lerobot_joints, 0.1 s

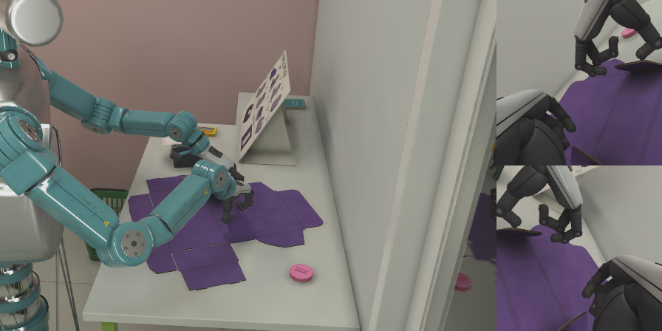R joints 46 15 -40 86 30 -61 8, 598 -64 55, 12 7 -99, 84 52 14, 30, tips 16 16 107, 16 78 108, 6 43 74. L joints 51 22 -52 87 32 -57 19, 596 69 53, 12 -7 -99, -86 49 -14, 30, tips 16 -15 107, 16 -78 108, 6 -44 75. Torso joints 283. Base. Camera 171 -1347 933, 29 83 -47, 95 -30 5
{"right_j1.pos": 45.9, "right_j2.pos": 15.4, "right_j3.pos": -40.0, "right_j4.pos": 85.7, "right_j5.pos": 29.5, "right_j6.pos": -61.2, "right_j7.pos": 7.5, "right_grip.pos": 31, "right_thumb_x.pos": 15.8, "right_thumb_y.pos": 15.5, "right_thumb_z.pos": 107.0, "right_index_x.pos": 16.3, "right_index_y.pos": 77.6, "right_index_z.pos": 107.9, "right_middle_x.pos": 6.1, "right_middle_y.pos": 43.4, "right_middle_z.pos": 74.2, "left_j1.pos": 51.4, "left_j2.pos": 21.7, "left_j3.pos": -51.5, "left_j4.pos": 87.1, "left_j5.pos": 31.6, "left_j6.pos": -57.4, "left_j7.pos": 19.5, "left_grip.pos": 32, "left_thumb_x.pos": 16.3, "left_thumb_y.pos": -15.4, "left_thumb_z.pos": 107.0, "left_index_x.pos": 15.9, "left_index_y.pos": -77.9, "left_index_z.pos": 107.6, "left_middle_x.pos": 6.2, "left_middle_y.pos": -43.7, "left_middle_z.pos": 74.5, "t1.pos": 282.8, "forward.pos": 0.0, "left.pos": 0.0, "turn_left.pos": 0.0}

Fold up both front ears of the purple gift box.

{"right_j1.pos": 43.6, "right_j2.pos": 22.9, "right_j3.pos": -38.8, "right_j4.pos": 97.1, "right_j5.pos": 39.0, "right_j6.pos": -65.0, "right_j7.pos": 1.8, "right_grip.pos": 31, "right_thumb_x.pos": 15.8, "right_thumb_y.pos": 16.5, "right_thumb_z.pos": 107.0, "right_index_x.pos": 16.3, "right_index_y.pos": 77.7, "right_index_z.pos": 108.0, "right_middle_x.pos": 6.1, "right_middle_y.pos": 43.4, "right_middle_z.pos": 74.6, "left_j1.pos": 49.8, "left_j2.pos": 29.9, "left_j3.pos": -50.7, "left_j4.pos": 98.7, "left_j5.pos": 40.5, "left_j6.pos": -59.2, "left_j7.pos": 13.5, "left_grip.pos": 32, "left_thumb_x.pos": 16.3, "left_thumb_y.pos": -15.1, "left_thumb_z.pos": 106.8, "left_index_x.pos": 15.7, "left_index_y.pos": -78.0, "left_index_z.pos": 107.6, "left_middle_x.pos": 6.2, "left_middle_y.pos": -43.6, "left_middle_z.pos": 74.5, "t1.pos": 282.7, "forward.pos": 0.2, "left.pos": 0.0, "turn_left.pos": 0.0}
